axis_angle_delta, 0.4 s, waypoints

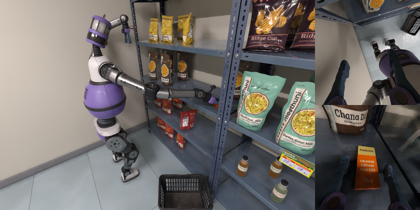R 673 -718 941, 81 -33 -49, -38 -92 -1, 88. L 410 260 1346, 0 0 -100, 0 -100 0, 100. Camera -188 -1311 1482, 43 77 -48, 85 -52 -8

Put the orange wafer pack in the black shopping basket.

right position: 0.0 -0.1 0.1; rotation: -0.44 0.89 -0.04 0.5; gripper: 4.8
left position: 0.0 0.0 0.0
